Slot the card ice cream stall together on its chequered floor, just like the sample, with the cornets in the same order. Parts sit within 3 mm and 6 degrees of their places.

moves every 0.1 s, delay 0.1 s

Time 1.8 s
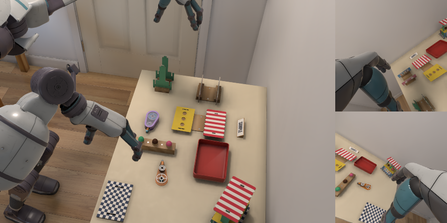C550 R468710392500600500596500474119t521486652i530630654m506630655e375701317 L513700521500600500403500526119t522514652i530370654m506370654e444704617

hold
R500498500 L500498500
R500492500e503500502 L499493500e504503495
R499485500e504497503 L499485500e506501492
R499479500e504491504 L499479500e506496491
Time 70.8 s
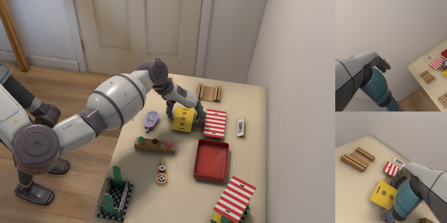C550 R522769468500600499598500479080t522507653i530609655m506607655e417710389 L522659554500600500403500526119t522514652i530370654m506370654e458682637

Rt500503500i500498500m500498500
Rt500503500i500497500m500497500
Rm500497500
Rt500503500i500497500m500497500
Rt500503500m500497500
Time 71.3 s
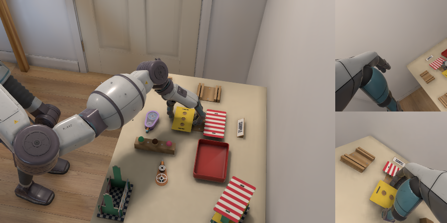C550 R522769468500600499598500479072t522512653i530605655m506604655e417710389 L522659554500600500403500526119t522514652i530370654m506370654e458682637

Ri500498500
Rt500503500i500498500m500497500
Ri500498500
hold
Rt500504500
hold
R500497500
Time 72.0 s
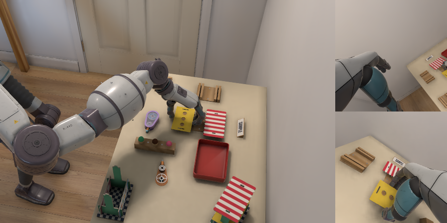C550 R522769467500600499598500479069t522513653i530602655m506602655e417710389 L522659554500600500403500526119t522514652i530370654m506370654e458682637

R500492500e501494498
R500481500e503488496
R499469499e503484495
R497457496e502480492
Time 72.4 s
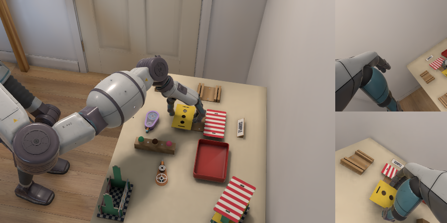C550 R522764467500600499598500479069t522513653i530603655m506602655e418708388 L522659554500600500403500526119t522514652i530370654m506370654e459682637

R494449491e499476488
R487451482e491477481
R481456472500500500500e482478474
R475468463e472483468
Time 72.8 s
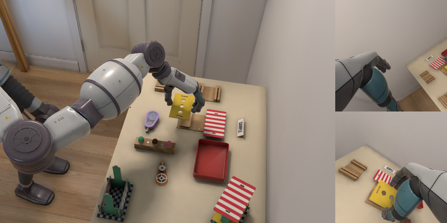C550 R519745462500600499598500479069t522513653i530603655m506602655e417699383 L523659554500600500403500526119t522514652i530370654m506370654e458682637

R471479457e465487466
R469488454e459489465
R469491453e456490466
R468494453e453491468
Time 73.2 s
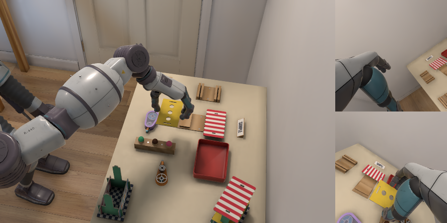C550 R507736445501600499598499479069t522513653i530602655m506602655e403693370 L522659554500600500403500526119t522514652i530370654m506370654e458682637

R468495452500499501500e451490470
R468494452e450488473
R468494453e449488475
R468493453e448486478
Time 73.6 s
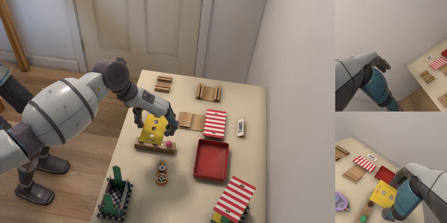C550 R494734426500600499598499480069t522513653i530602655m506602655e383689357 L522659554500600500403500526119t522514652i530370654m506370654e458682637

R468494453e448486481
R469493453500499501500e448485484
R469495453e447485486
R469494453t499503500m500497499e447483489
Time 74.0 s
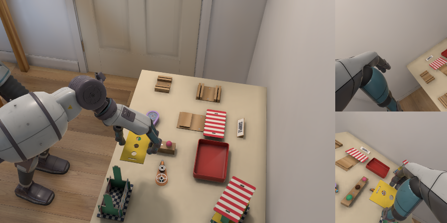C550 R481731407500600499598500481069t522513653i530602655m506602655e361684349 L522659554500600500403500526119t522514652i530370654m506370654e458682637

R468495454
R470500457
R474509462
R485515476
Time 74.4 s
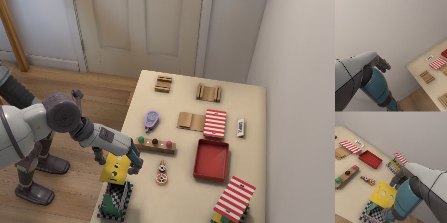C550 R469730390500600499598500481069t521513653i530602655m506601654e340677345 L522659554500600500403500526119t522514652i530370654m506370654e458682637

R494517490
R500512499
hold
hold
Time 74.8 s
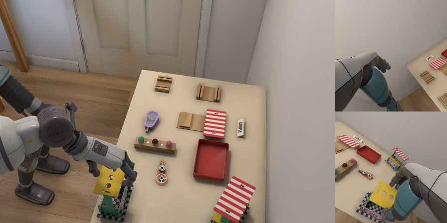C550 R465736384499600499598501481069t521513653i530602655m505601654e333676345 L523659554500600500403500526119t522514652i530370654m506370654e458682637

hold
R500502503496500501500
R500505505493499502500
R500506505494499502500
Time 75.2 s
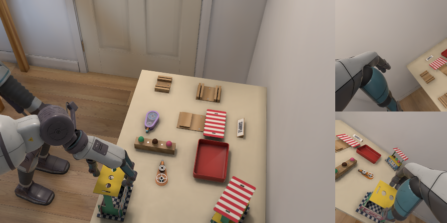C550 R465736384499600496598501481069t521513653i530602655m505601654e334677345 L522659554500600500403500526119t522514652i530370654m506370654e458681637

R500505501
R500504498
R499502496
R499501496
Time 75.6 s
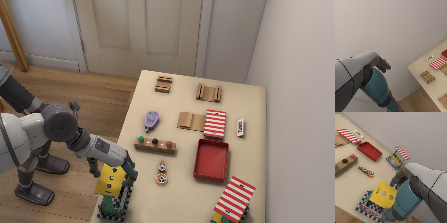C550 R465738385497600492598501482069t521513653i530602655m505601654e336678345 L522659554500600500403500526119t522514652i530370654m506370654e458681637

R499500496
R499501497499500500500
hold
R500501499
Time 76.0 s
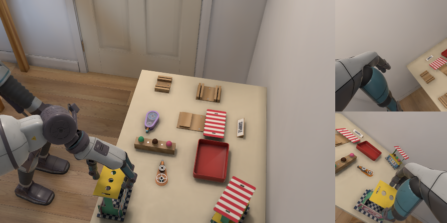C550 R465738383497600492598501482069t521513653i530602655m505601654e335678345 L522659554500600500403500526119t522514652i530370654m506370654e458682637

R500500498
R500500498
R500500498501500500500
R500502499502500500500
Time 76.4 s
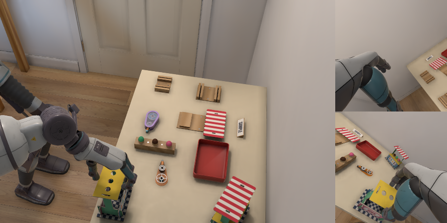C550 R464738383497600492598501482069t521513653i530602655m505601654e335678345 L522659554500600500403500526119t522514652i530370654m506370654e458682637

R499503499504500499500
R499503500505500499500
R500503499505500499500
hold
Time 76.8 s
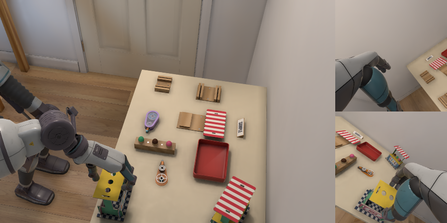C550 R464739383498600497598501482069t521513653i530602655m505601654e333677345 L522659554500600500403500526119t522514652i530370654m506370654e458682637

hold
hold
R504501503502500507500
R507503505504500513500
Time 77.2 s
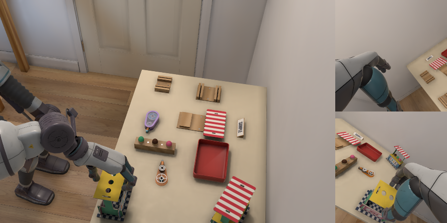C550 R464740382498600499598502482069t521513653i530602655m505601654e333677345 L522659554500600500403500526119t522514652i530370654m506370654e458682637

R509503505505500515500e532505501
R505502502503500513500
R500500501501500508500
R495500501500500502500
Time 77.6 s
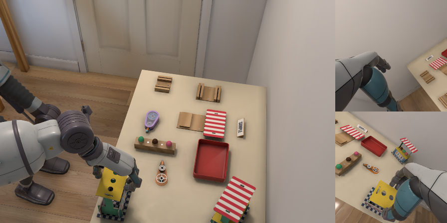C550 R466741384481598504596520483069t521513653i530602655m505601654e344679346 L523660554500600500403500526119t522514652i530370654m506370654e459682637

R494500501499500496500
R495501501498500491500
R497503500498500489500
R498503500498500490500
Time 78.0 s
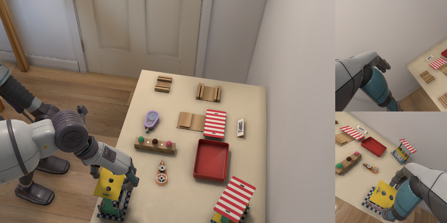C550 R464741385486599503597514482069t521513653i530602655m505601654e341679345 L522659554500600500403500526119t522514652i530370654m506370654e458682637

R499503500499500492500
R499502501499500494500
hold
hold
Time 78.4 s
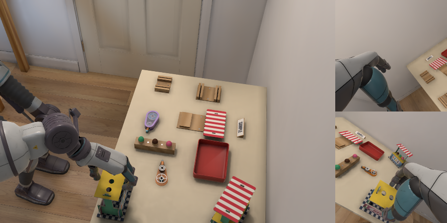C550 R464742385496600501598504482069t521513653i530602655m505601654e335678345 L522659554500600500403500526119t522514652i530370654m506370654e458682637

hold
R501510499501500499500
R501519499
R500526499501500499500
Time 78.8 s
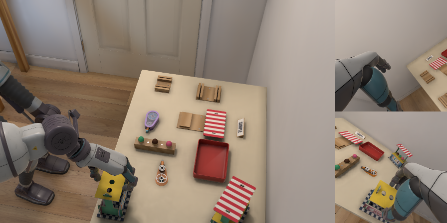C550 R465745384497600501598503482069t521513653i530602655m505601654e334678345 L522659554500600500403500526119t522514652i530370654m506370654e458682637

R500527499
R500527500501500499500
R501524500
R500517499500500499500
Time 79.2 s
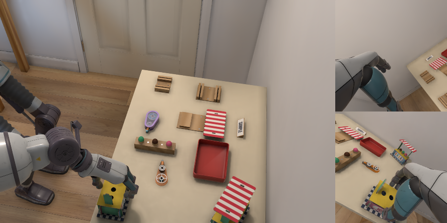C550 R465755384498600502598502482069t521513653i530602655m505601654e334681346 L522659554500600500403500526119t522514652i530370654m506370654e458682637

R500510499
R500505500
R500503501
hold
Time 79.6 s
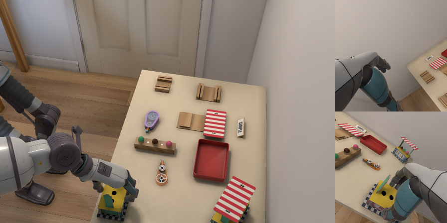C550 R465759384499600502598502482069t521512653i530602655m505601654e335682346 L522659554500600500403500526119t522514652i530370654m506370654e458682637

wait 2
Rt500502500m500499500
Rt500501500i500500501m500500501
Rt500499500i500501500m500501500
hold
R500501500t500498500i500501499m500501499
Ri500502500m500502500
Rt500495500i500506500m500505500
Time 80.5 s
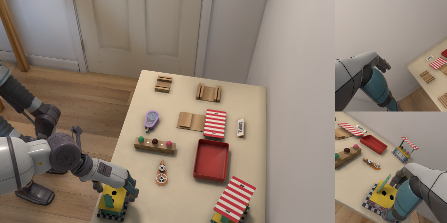C550 R465760384499600502598502482072t521511653i530603654m505603654e335683346 L522659554500600500403500526119t522514652i530370654m506370654e458682637

Rt500495500i500506500m500507500
hold
hold
hold
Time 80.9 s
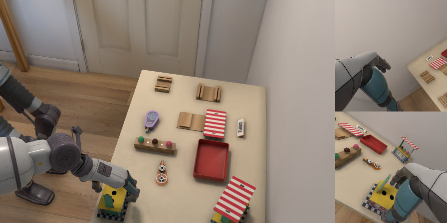C550 R465760384499600502598502482082t521507653i530609654m505609654e334683346 L522659554500600500403500526119t522514652i530370654m506370654e458682637

hold
R500490500
R500478500
R500463500e495487498
R501455501t500502500i500497500m500498500e497485498
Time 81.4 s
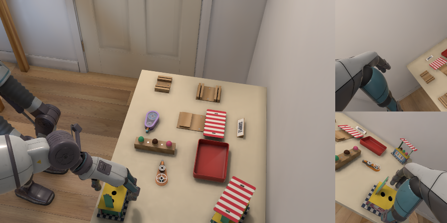C550 R465756384499600502598501482084t521506653i530610654m505610654e334681346 L523659554500600500403500526119t522514652i530370654m506370654e459682637

R506451506500502500500t500506500i500494500m500495500
R513455515500504500500t500509500i500491500m500492500
R523472527500507500500t500511500i500490500m500490500
R532489536499509501500t500511500i500489500m500489500
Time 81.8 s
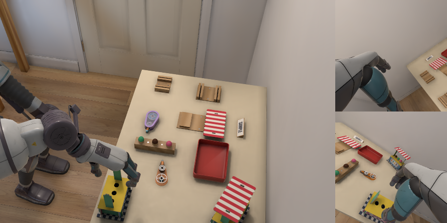C550 R466739386500600502598501481076t521509653i530605654m505607654e336677345 L522659554500600500403500526119t522514652i530370654m506370654e458681637

R536502542499511501500t500510500i500489500m500489500
R538506542499511500500t500509500i500489500m500489500e564518513
R537508542499511500500t500509500i500490500m500489500
R536508542499511500500t500509500m500489500
